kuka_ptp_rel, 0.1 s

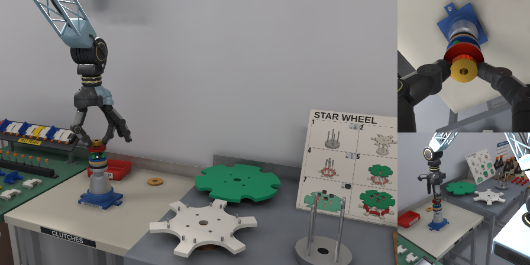R joints -3 27 1 110 -1 43 37, 671 37 216, 0 0 -100, 84 -54 1, 29, tips 0 -28 175, 30 97 175, 0 25 178, -30 95 176. Torso joints 536. Base. Camera -260 -703 595, 88 37 -29, 39 -92 1

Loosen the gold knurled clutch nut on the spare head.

PTP_REL {A1 1.94, A2 0.12, A3 2.38, A4 0.01, A5 -1.51, A6 -0.02, A7 -8.73}
GRIP(14.9)
